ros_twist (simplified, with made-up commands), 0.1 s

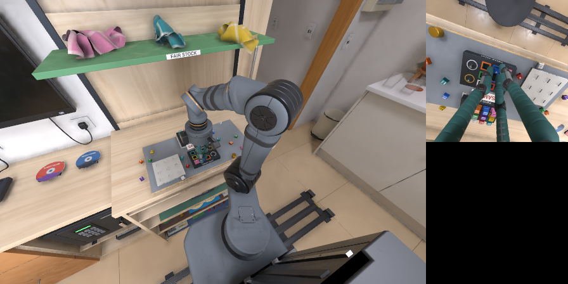R 387 24 48, 0 0 -100, -89 46 0, 18. Base. Head -24 48. Camera 12 136 581, 61 -28 -74, -41 -91 0

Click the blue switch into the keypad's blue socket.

twist: {linear: {x: 0.000, y: 0.000, z: -0.018}, angular: {x: 0.00, y: 0.00, z: 0.00}}
gripper: {position: 0.010}
cmd_vel: {linear: {x: 0.000, y: 0.000}, angular: {z: 0.00}}
head: {pan: 0.00, tilt: 0.00}
